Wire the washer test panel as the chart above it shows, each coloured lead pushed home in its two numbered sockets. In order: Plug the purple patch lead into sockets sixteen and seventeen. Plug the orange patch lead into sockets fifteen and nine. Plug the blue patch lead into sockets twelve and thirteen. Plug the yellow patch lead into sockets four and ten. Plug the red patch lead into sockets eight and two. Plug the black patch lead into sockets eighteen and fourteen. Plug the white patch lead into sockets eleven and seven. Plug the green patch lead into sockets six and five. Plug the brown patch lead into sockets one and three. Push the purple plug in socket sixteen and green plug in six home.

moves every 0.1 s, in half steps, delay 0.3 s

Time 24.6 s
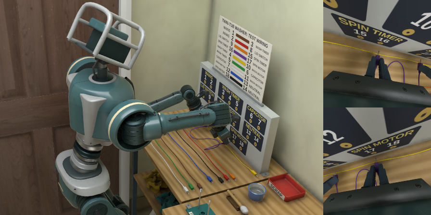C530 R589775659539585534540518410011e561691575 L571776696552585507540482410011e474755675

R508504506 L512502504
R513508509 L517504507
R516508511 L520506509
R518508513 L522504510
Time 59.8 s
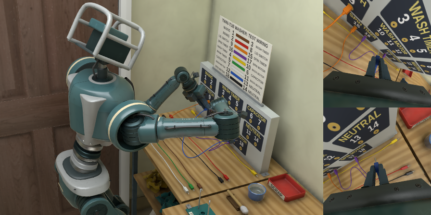C530 R589753630537590524520517404011e564683544 L568744679561579504562455435011e481752665

R525506524500484500500 L551532465498524496500
R533508523500490500500 L549524485498516496500
R530506516 L536514501
R522504510 L521506508
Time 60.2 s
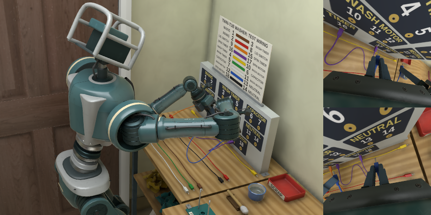C530 R593753635532590529536517408011e564685547 L579752666563576486542451423011e482751662

R511502505 L511500505
L503500502
hold
hold
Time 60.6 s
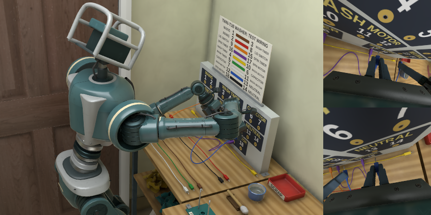C530 R599755639531590531540517410011e564687551 L587755665563575481535450421011e486748663

R504502501 L505502503
R510504502 L511504505
R515506506 L518506505
R519508508 L521506508
R521506508 L523504509
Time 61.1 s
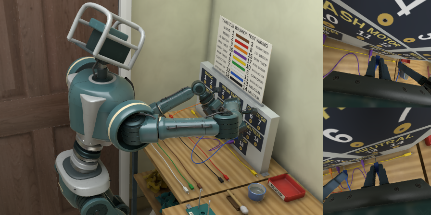C530 R599755639531590531540517410011e564687551 L588756665563575481536450421011e486747663

R521502508 L522500510
R523500509 L522500510
R526500511 L525500513
R525500510 L524500512
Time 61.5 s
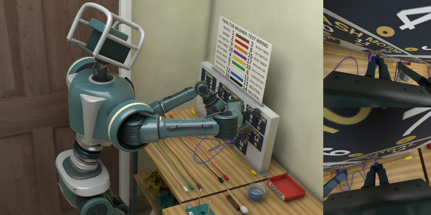C530 R603757641531590531540517410011e565689554 L592757667563575481535450421011e489744664

R525500510 L519500511
R521500508 L521500512
L519500511
R515500506 L516500509
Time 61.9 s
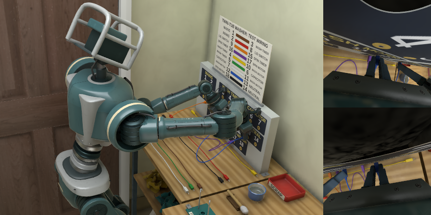C530 R606756642530591530540517410011e564690557 L595757668562576480536450421011e492740665

R510500502 L510500507
R504500501 L505500503
R498500499 L502500501
L499500502
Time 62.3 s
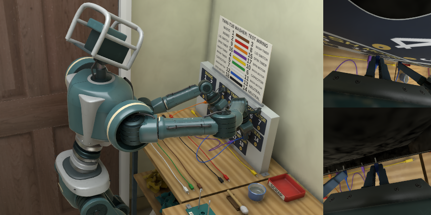C530 R606756642529591530540517410011e565690557 L595757668562576480536450421011e492740666

hold
hold
R498500499500500500521 L501500503501500498516
hold
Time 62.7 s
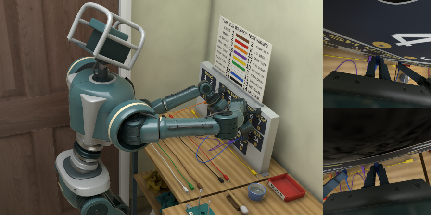C530 R606757642531590531540517410011e565690556 L595757668563575481536450421011e491742665

hold
hold
R499498497 L498500499
R492492494 L490496498
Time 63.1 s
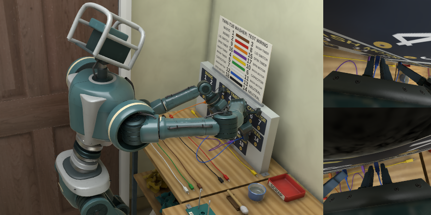C530 R606757642531590531540517410025e565690555 L595757668564575481535450421022e491742665

R484486491 L478490497
R474478482500502500500 L459480503501496503500
R466474472500506500500e496472463 L445474513501492503500
R469478464501512498500 L437476532502482504500
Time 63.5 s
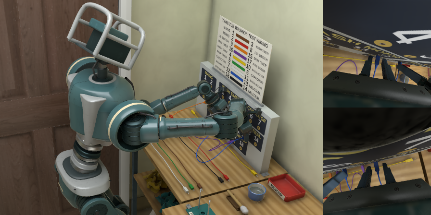C530 R605756641531590531540517410032e565689554 L594756668564575481535450421027e490743665

R477488462501518498500 L436482553504474505500
R485496463501522498500 L436484568504470508500
R487498462502526497500 L435486576504466508500
R489498460502526497500 L436486578504464508500
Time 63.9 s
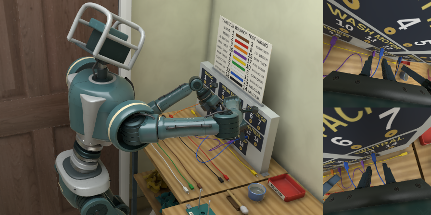C530 R599751635533590530536517408032e564684548 L583751671564576486541451423027e485748665

R489500460501524498500 L436488578504464508500
R493504461501524498500 L441492578504466508500
R498508464502524497500 L445500579505466506500
R504514466502524497500 L449512584505464506500
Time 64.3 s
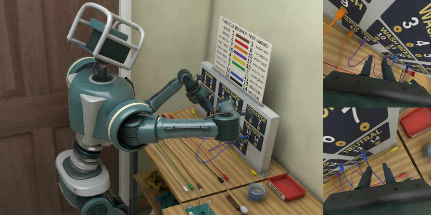C530 R596750627540588525519518404032e563683541 L569748687561579504561456434027e479752669

R511518471501524498500 L456522584504466508500
R517522473501524498500 L460530586504466508500
R518526474501524498500 L464532584504466508500e479502527
R520528478502526497500 L471536577505466506500
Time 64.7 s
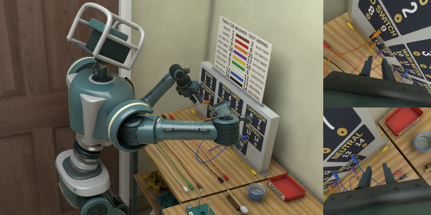C530 R595752619546587518501520402032e562684537 L557748704554582522579461452027e475754674

R523532484502528497500 L481540570505468506500
R527540489502530497500 L492548560505472506500
R531544494502534497500 L502552553504474505500
R532548496502534497500 L507554549504474505500
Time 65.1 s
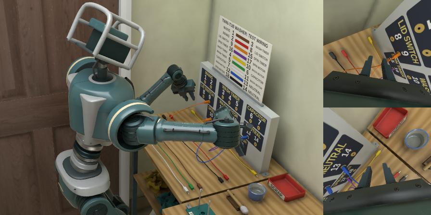C530 R599757613550586511483522404032e563686536 L549755722541583537590467472027e471755679

R533546498501532496500 L511552544504476505500
R535546502501524496500 L518550537502482504500
R536540508502516497500e501520537 L524544532502488501500
R529528508 L522530520
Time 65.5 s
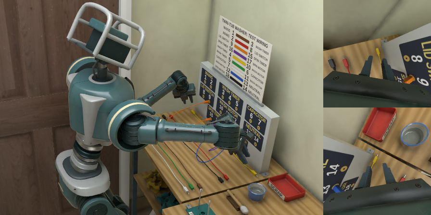C530 R605766612553585500461524411032e564692543 L549766734529584546596472491027e472754680

R519518508500502500500 L518518510
R508510506500500500500 L509508504
L503502499500500500500
R500498500 L500500500
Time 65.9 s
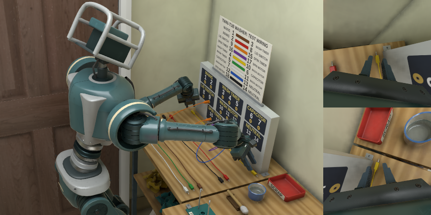C530 R613775613554584493450526417032e565697551 L553776741522584550597474501027e476750681

hold
hold
hold
R505510503 L504510501500498500500
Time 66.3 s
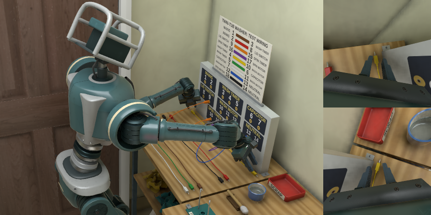C530 R614776614554584493450526418032e565698552 L554777742522584550597474500027e477749682

R510520507500498500500 L509522501
R512532508 L512530504500498500500
R508534506 L509532504
R505528503 L504528501
R504524498 L503520499
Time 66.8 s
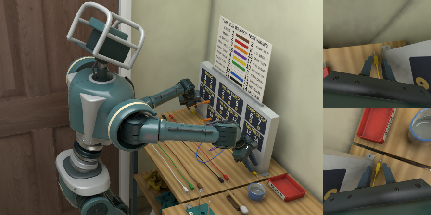C530 R615778614554584493450526417032e565699554 L555779742522584550597474501027e477748682

R504518498 L503512499
hold
R503508499500500500468 L502506501500500500473
hold
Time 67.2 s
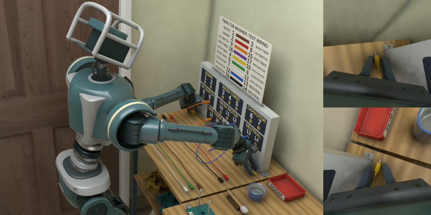C530 R616783615555583494451526417032e564702556 L556785742521584551597474502027e478748681

hold
hold
R501504498
hold
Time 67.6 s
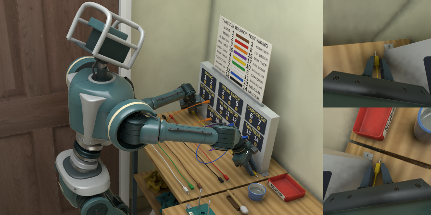C530 R616784615555583494451526417019e564703556 L556785742521583551597474502015e478748681

hold
hold
L497504501500500500516
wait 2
L497506501
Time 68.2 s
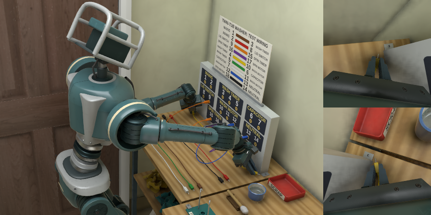C530 R616784615555583494451526417011e564703556 L557785742522583551596474502011e478748681

hold
hold
L494498501
L494482501
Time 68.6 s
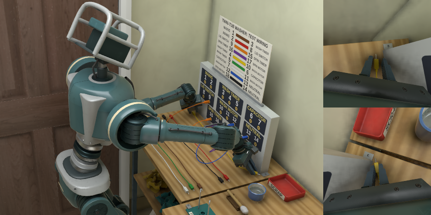C530 R616784615555583494451526417011e564703556 L557785742522583551596473502026e478748681

L494464498
L492460494
L491470496
hold
L500498500
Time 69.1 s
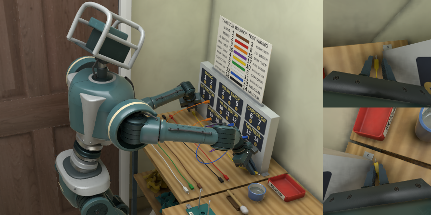C530 R616784615555583494451526417011e564703556 L556781742522583551596474502027e478748681

hold
hold
hold
L505508496500510500500
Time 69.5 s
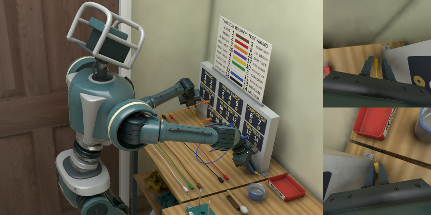C530 R616784615555583494451526417011e564703556 L554777742522583551596474502027e477749681

L510518492499520502500
L513528492499522502500
L513532492500520500500
L508530496500512500500
L501524498
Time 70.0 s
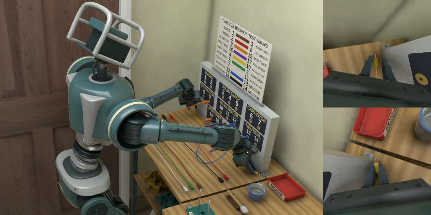C530 R616784615555583494451526417011e564703556 L555779741525584549596474495027e476749681

L500514500500502500500
hold
L500506500500500500500
L500506500500500500473
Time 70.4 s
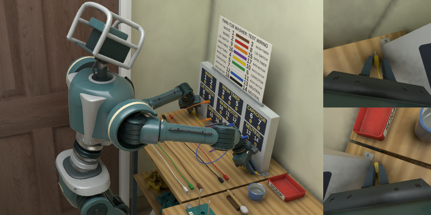C530 R616784615555583494451526417011e564703556 L557785740529584546596474486027e475751681

hold
hold
hold
hold
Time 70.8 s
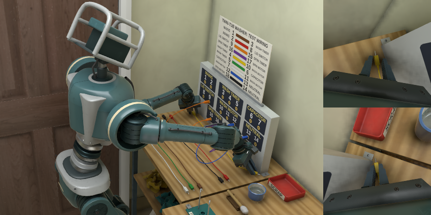C530 R616784615555583494451526417011e564703556 L557785740530583546595474485027e474751681

hold
hold
hold
R497494498 L497494498
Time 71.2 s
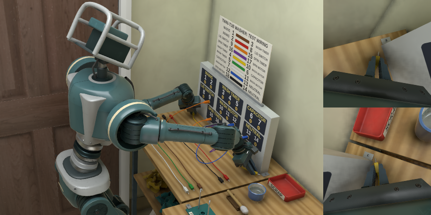C530 R616784615555583494451526417011e564703556 L557785740530583546595474485011e474751681

R488484496 L492482494
R470468491501496498500 L474468485500502500500
R447458485501492496500 L453460473500506500500e459534496
R424462476499490494500 L434464459500512500500
R408468471500488493500 L420470450498514499500
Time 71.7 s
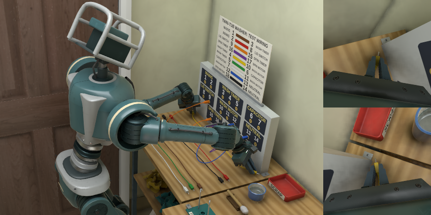C530 R614782615555583494451526417011e564702555 L556782739530584546595474485011e474752681

R404472470500486493500 L414474448498514499500
R401472470500486493500e494480457 L414474445497516501500e459520489
R401474470500486493500e493484464 L413476447497516501500e427530483
R401474470500486493500e494490469 L413476447498516499500e421526484
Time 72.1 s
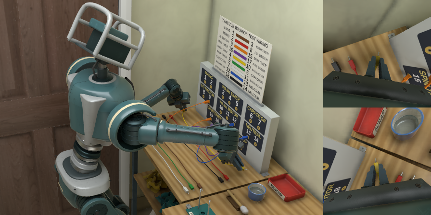C530 R597774609559581500460529413011e564696544 L541775729535583543593473477011e462761678

R407472477500484493500e495494482 L420474447500516500500e430520485
R422468492501482491500 L434474452500516500500
R452462527500480490500 L464478461498514499500
R481456562498478489500 L496480471498514499500
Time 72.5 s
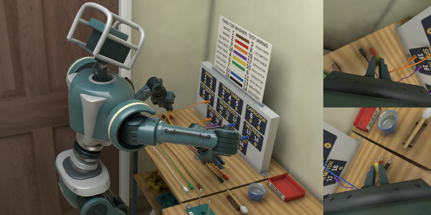C530 R575768603563577507472532409011e563693536 L522769718540583538590472466011e446767674

R501452586497476491500 L519482476497514501500
R513450597497474491500 L529480479498516499500
R515448601497472491500 L532480478498516499500
R514448602497470491500 L533480481498514499500
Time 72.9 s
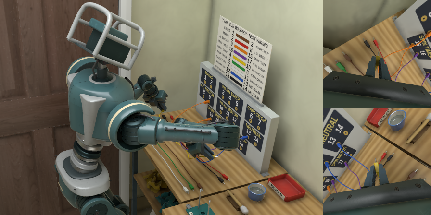C530 R567759611567572517489533406011e564691540 L516764710545583533585472456011e439769672

R511448603494470498500e494458551 L534482480498514499500
R511450600492472509500 L534482480498514499500
R510452597487472515500 L533480481501514498500
R510454597485472519500 L534480480500516500500
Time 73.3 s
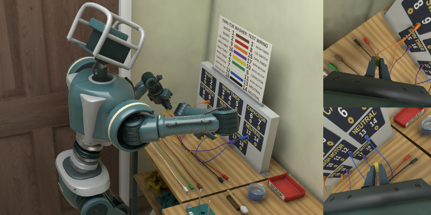C530 R569748633567569529511529405011e564684553 L523760705548583527580471447011e445768674

R507454595485472519500 L535480481498516499500
R506458589487474518500 L540482481498518499500
R508470576491480513500 L557490481499522497500
R509484557494486508500 L577496483498528496500
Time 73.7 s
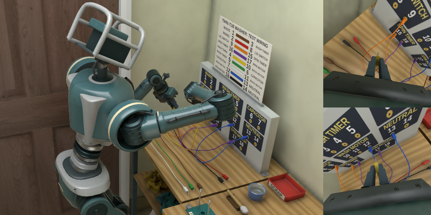C530 R572738654552579533527521406011e562676564 L531756701551583521573470439011e452765676

R511494544496492502500 L595500486497534498500
R510500534498496499500 L602502486497536498500
R513504531500496500500 L602502486498534496500
R518504530 L600504486499530497500
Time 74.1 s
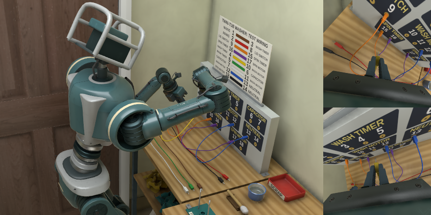C530 R573732669540585534538518409011e559675575 L545754697556583509560468427011e460761678

R527506524 L584504488499518497500
R530506521 L570504487499508497500
R525504513 L548502490501504498500
R517504507 L531502494
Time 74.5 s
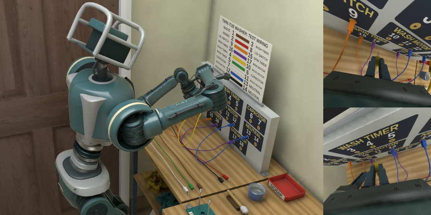C530 R577733676539585534540518410011e557677582 L567755694557582495541466415011e473752680

R509502504 L514500497
hold
L500500500
hold
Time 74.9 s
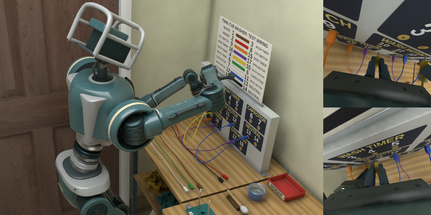C530 R582734679539585534540518410011e556679585 L576755692557582493538466414011e480747679

hold
hold
hold
hold
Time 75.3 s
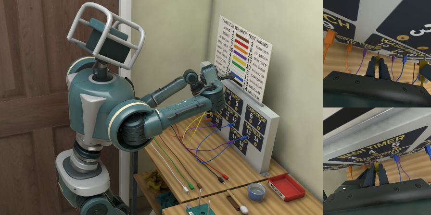C530 R582734679539585534540518410011e556680585 L576755692557582494538466414011e481747679

hold
hold
hold
hold
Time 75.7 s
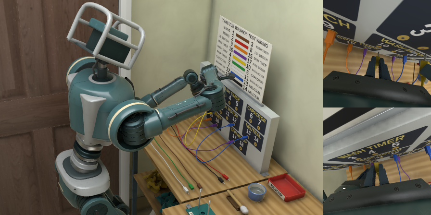C530 R582734679539585534540518410011e556680585 L576755692557582494538466414011e481747679

hold
R506502502 L507502505
R512506504 L514504507
R519508508 L520506509
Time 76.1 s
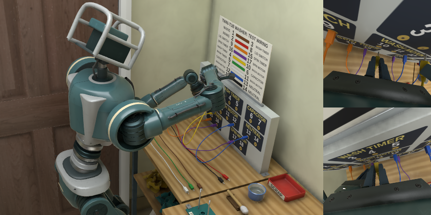C530 R582734679539585534540518410011e556680585 L576755692557582494538466414011e481747679

R522508510 L522506510
R524504512 L524504512
R525500510 L524500512
R529500511 L525498513
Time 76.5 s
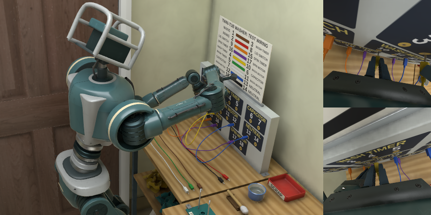C530 R585735680539585534540518410011e556681586 L579756694557582493538466414011e482745680

R531500512 L525500513
R531502512 L524500512
hold
R519502508 L514500507
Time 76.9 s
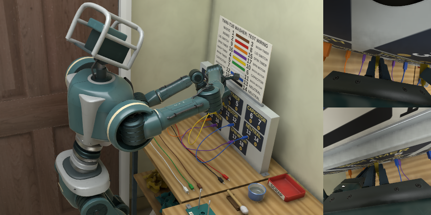C530 R587735681537587533540517410011e555683589 L583757695556583493538466414011e485741680

R514502505 L510500507
R508502503 L505500503
R503500499502500497500 L497500501
R501500498
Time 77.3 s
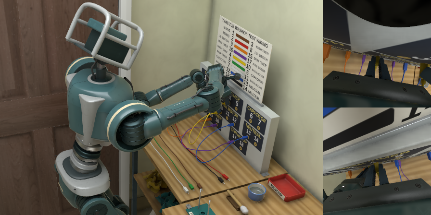C530 R588735682538586533540517410011e554683590 L583757695556583493539466414011e486740680

hold
hold
R501500498498500499510 L497498501500500500510
R501500498498500499506 L497498501500500500506
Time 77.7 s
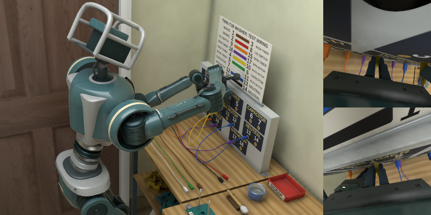C530 R588735681539586534540518410011e555682588 L583757695557582493538466414011e485742680

hold
R499500502
R497500501
R491494496 L490494498
R482486487 L477486494500498500500
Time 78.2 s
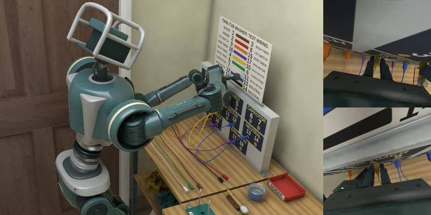C530 R588735681539586534540517410017e555682588 L582756695558582493538466414017e485742680

R470476477500504500500 L462476495501496496500
R462474467500508500500 L452470496503492492500
R470480460499512502500 L453472501505486486500
R483492454497516501500 L462476510506480480500
